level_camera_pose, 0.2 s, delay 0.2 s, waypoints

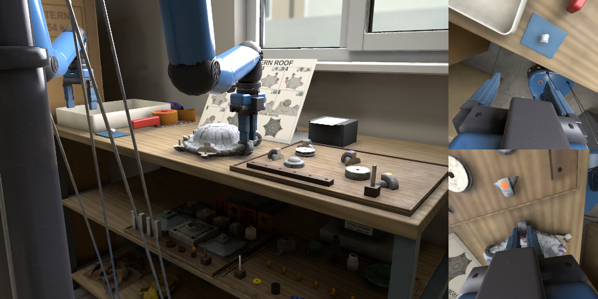R 64 236 1040, 0 100 0, -73 0 -69, 17. L -491 176 1285, 0 100 0, 90 0 -44, 94. Base. Camera 296, 0 25 97, 100 1 0
R516559510500600500427500431017 L377544571500600500590500456094 B500500500

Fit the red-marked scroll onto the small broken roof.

R516559510500600500428500431030
